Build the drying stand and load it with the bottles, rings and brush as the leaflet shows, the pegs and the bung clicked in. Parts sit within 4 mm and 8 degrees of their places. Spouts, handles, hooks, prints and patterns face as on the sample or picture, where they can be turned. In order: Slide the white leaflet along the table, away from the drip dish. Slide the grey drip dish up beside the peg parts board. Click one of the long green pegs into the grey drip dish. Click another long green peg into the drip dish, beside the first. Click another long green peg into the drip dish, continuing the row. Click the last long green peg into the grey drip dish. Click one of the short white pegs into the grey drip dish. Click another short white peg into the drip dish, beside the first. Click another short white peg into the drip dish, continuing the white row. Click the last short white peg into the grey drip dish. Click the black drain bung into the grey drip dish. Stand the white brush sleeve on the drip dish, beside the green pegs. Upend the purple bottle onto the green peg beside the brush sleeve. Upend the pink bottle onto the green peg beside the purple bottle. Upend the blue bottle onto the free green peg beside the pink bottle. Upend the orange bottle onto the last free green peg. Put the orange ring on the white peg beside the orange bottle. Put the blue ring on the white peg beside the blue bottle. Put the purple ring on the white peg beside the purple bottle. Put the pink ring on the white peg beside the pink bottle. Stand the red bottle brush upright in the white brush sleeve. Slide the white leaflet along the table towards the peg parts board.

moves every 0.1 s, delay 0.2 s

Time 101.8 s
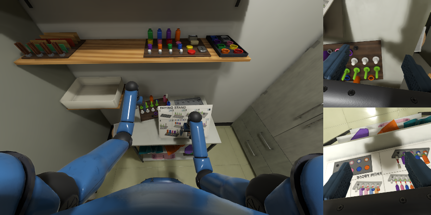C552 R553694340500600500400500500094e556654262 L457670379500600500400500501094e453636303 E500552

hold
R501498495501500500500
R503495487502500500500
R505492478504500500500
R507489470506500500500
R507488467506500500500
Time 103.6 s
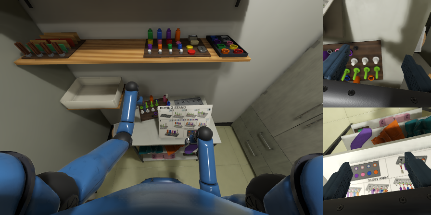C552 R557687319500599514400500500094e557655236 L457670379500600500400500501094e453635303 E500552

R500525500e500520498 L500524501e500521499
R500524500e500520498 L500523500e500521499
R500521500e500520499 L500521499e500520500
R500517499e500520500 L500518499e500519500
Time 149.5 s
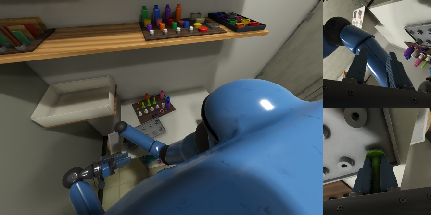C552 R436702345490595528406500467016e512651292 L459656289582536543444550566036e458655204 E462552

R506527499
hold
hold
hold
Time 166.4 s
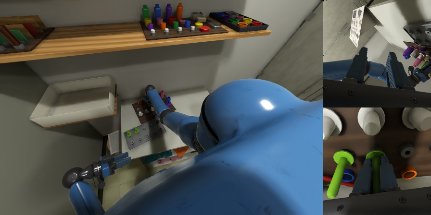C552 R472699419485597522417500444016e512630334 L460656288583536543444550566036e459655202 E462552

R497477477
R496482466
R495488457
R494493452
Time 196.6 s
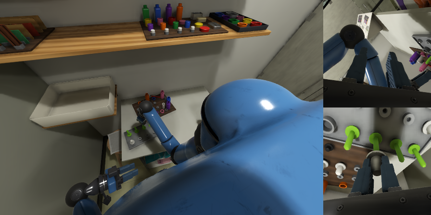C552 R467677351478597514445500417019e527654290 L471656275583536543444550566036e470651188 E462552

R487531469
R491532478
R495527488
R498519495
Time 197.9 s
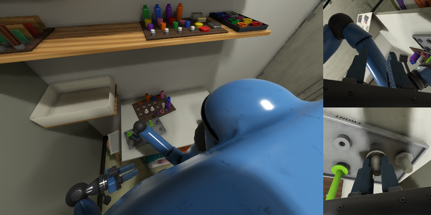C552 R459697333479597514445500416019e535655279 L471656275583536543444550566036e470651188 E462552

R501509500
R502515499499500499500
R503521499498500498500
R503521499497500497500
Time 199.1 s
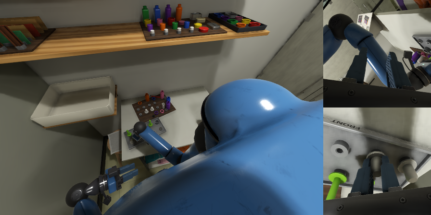C552 R459702335480597513445500416019e534655280 L470656275583536543444550566036e470651189 E462552

R499498500
R499497501501500501500
hold
hold
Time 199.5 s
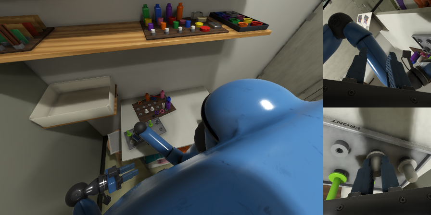C552 R459702333480597513445500416019e535655278 L471656274583536543444550566036e470651187 E462552

hold
R500497500500500501513
hold
hold
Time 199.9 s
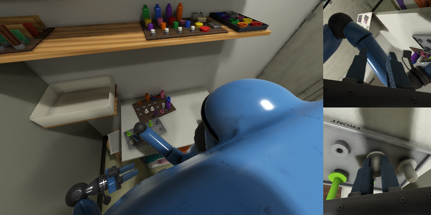C552 R459702333479597513445500417019e535655278 L471656275583536543444550566036e470651187 E462552

R500498500
hold
hold
R500495500
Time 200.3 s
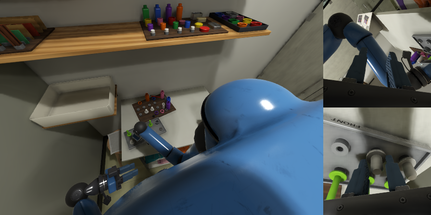C552 R459701333479597513445499416032e535655278 L471656275583536543444550566036e470651188 E462552

R500484500
R500474502
R501466506
R502465516500500500503
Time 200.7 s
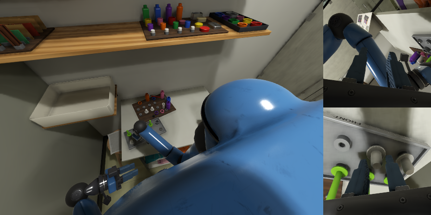C552 R459696333478597513445499416032e535655279 L471656275583536543444550566036e470651188 E462552

R503470528
R504479539
R505489547
R506497552
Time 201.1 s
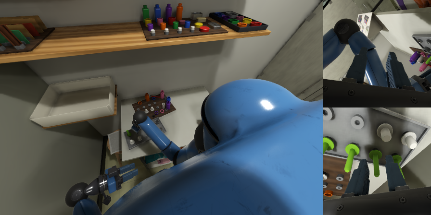C552 R460682343478597513445499416032e530655284 L471656275583536543444550566036e470651188 E462552

R506502553
R506505553501500500500
R506507553
R506507552
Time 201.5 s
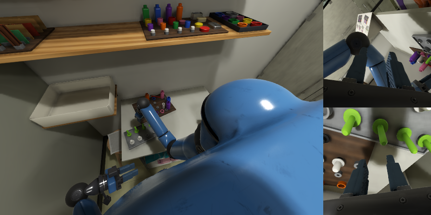C552 R463681366478597513445499416035e522652296 L471656275583536543444550566036e470651188 E462552

R506507550
R505507544
R504508535
R503510524
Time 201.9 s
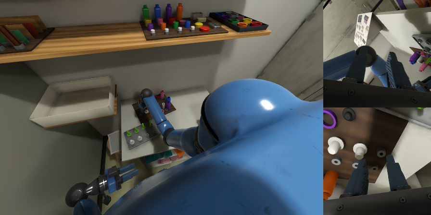C552 R465685388478597513445499416035e517646311 L471656275583536543444550566036e470651188 E462552

R501514512
R500512504
R500506500
R500501500501500500500
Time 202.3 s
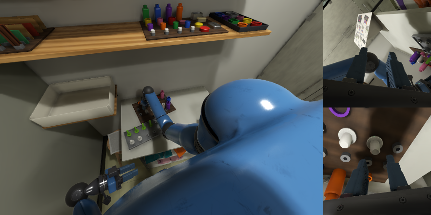C552 R467690397478597513445499416035e516642319 L471656275583536543444550566036e470651187 E462552

hold
hold
R500508499
R500516500
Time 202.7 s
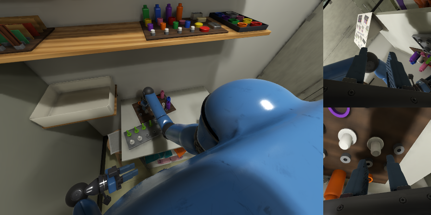C552 R467691398478597514445500416035e516642319 L471656275583536543444550566036e470651188 E462552

R500520500
R500520500
R500517499
R500512499
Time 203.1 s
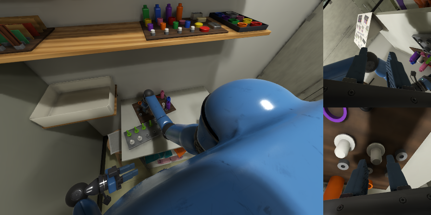C552 R467698398478597514445500416035e516642319 L471656275583536543444550566036e470651188 E462552

R500506500
hold
hold
R500500500500500500466
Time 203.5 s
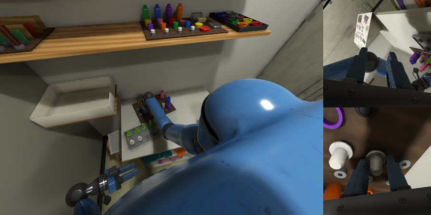C552 R466702398478597514445500416035e516642318 L471656275583536543444550566036e470651188 E462552

hold
hold
hold
hold
hold
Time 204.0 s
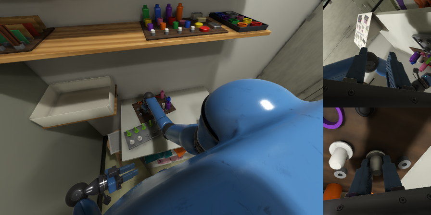C552 R466702398478597514445500416019e516642318 L471656275583536543444550566036e470651188 E462552

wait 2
R500489500
R500478499
R501472494500501500500
R502470487
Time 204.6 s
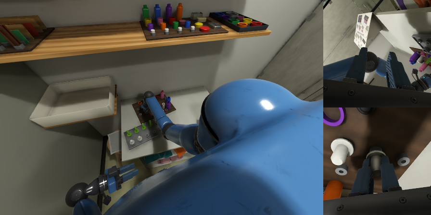C552 R466699398478597514445500416019e516642318 L471656275583536543444550566036e470651187 E462552

R503472474500502500500
R504475462500503500500
R505479455500503499500
R505482452499503499500
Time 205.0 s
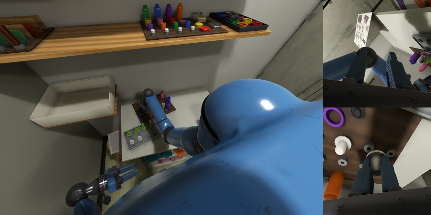C552 R468687389479596515443500418019e518645313 L471656274583536543444550566036e470651187 E462552

R505485450499503500500
R505489449499503500500
R506494450499503500500
R506500451499503500500
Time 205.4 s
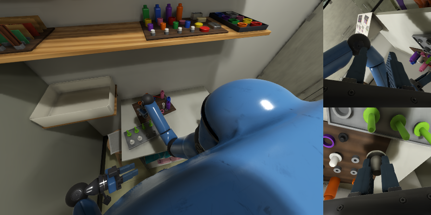C552 R470679368480597516439501421019e523651299 L471656275583536543444550566036e470651188 E462552

R505511456500502500500
R504522465500502500500
R503530474499502500500
R502533482
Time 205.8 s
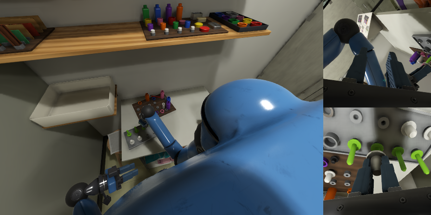C552 R472681348481597517436501423019e531655284 L471656275583536543444550566036e470651188 E462552

R501529490500501500500
R500521495
R500510498
hold
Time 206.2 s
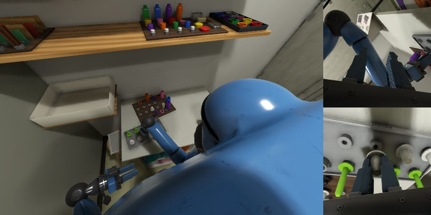C552 R473694341481597517434500425019e539655276 L471656275583536543444550566036e470651188 E462552

hold
R500504501
R500508502
R500508501
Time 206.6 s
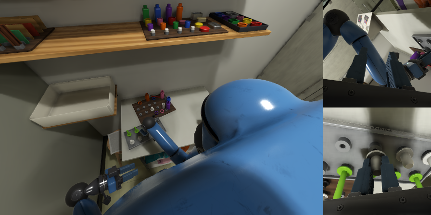C552 R473696340481597517434500425019e539655275 L471656275583536543444550566036e470651188 E462552

R501508500
R501508500
R501509499
R501515499499500499500
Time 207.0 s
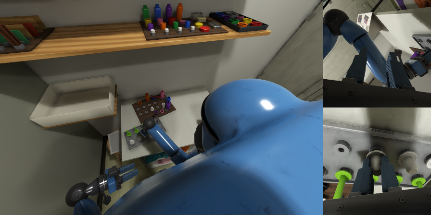C552 R473699341481597517434500425019e540655275 L471656275583536543444550566036e470651188 E462552

R502519499498500499500
R503521499497500498500
R504524498497500497500
R504522498497500497500
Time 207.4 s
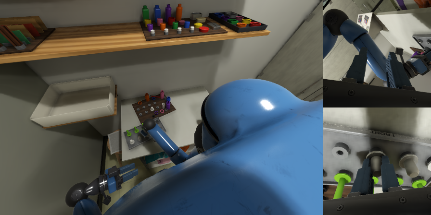C552 R473701342480596517434500425019e539655275 L470656275583536543444550566036e470651189 E462552

R504524498
hold
hold
R503513499499500499500
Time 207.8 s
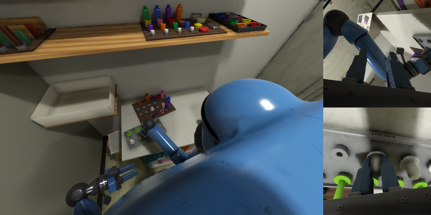C552 R472702342481597517434500425019e539655277 L470656275583536543444550566036e470651189 E462552

R501504500500500500500
R500500500
R500498500
R500498500501500501500
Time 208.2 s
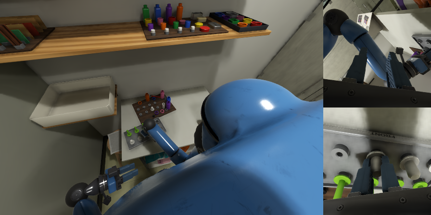C552 R473702341481597516434500425019e540655274 L471656275583536543444550566036e471651187 E462552

hold
hold
hold
R500498500500500500513
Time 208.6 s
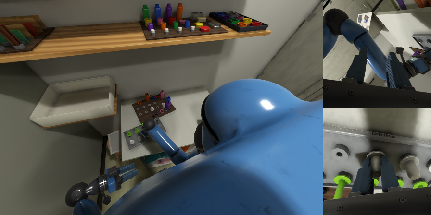C552 R473702341481597517434500425019e540655274 L471656275583536543444550566036e470651188 E462552

hold
hold
hold
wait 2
R500495500
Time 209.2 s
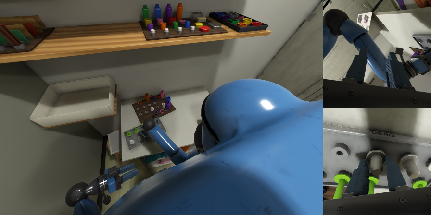C552 R473701341481597517434500425032e540655275 L471656275583536543444550566036e470651188 E462552

R500484500
R500474503
R501466507
R502466516500500500503
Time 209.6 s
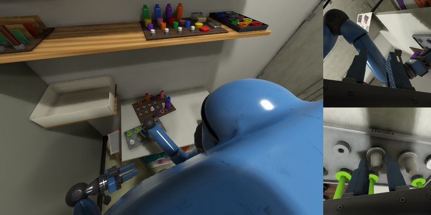C552 R473698341481597517434500425032e539655275 L471656275583536543444550566036e470651188 E462552

R502470527
R504479538
R505489547
R506497552
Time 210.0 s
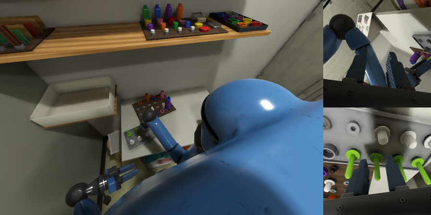C552 R474684348480597517434500425032e534655281 L471656275583536543444550566036e470651188 E462552

R506502553
R506505552
R505507552
R505507551
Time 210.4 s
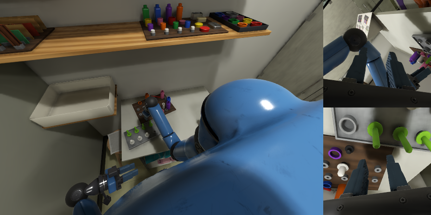C552 R476681370481597516434500424035e526652296 L471656275583536543444550566036e470651188 E462552

R505507551
R505507545
R504508535
R502511523
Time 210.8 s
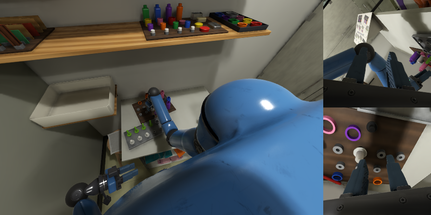C552 R478684393481597516435500424035e522646313 L471656275583536543444550566036e470651188 E462552

R501514512
R500512504
hold
hold
